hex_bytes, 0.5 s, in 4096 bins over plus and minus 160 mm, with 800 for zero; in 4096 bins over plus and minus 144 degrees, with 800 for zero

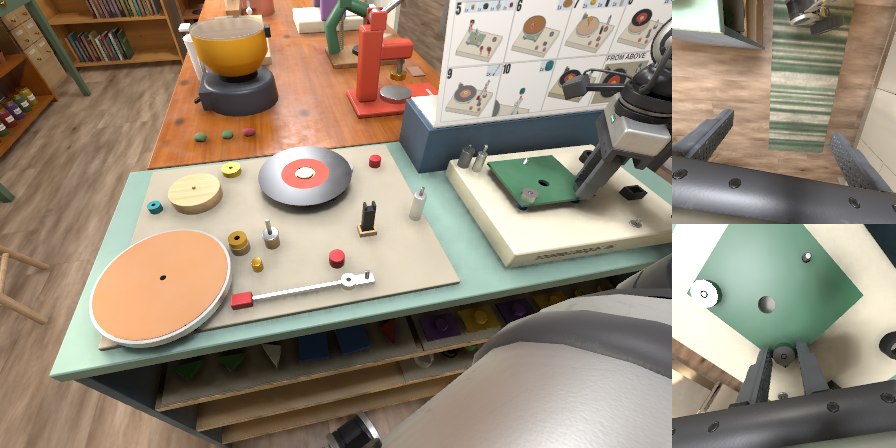R 400 320 377, 0 100 0, 43 0 90, 29. L -429 186 -52, 0 100 0, 4 0 -100, 110. Base. Head -32 48. Camera 396, 0 74 67, 100 0 0

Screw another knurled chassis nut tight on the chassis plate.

8027FE8008048024A1BBF800800800800800800002800800800800800
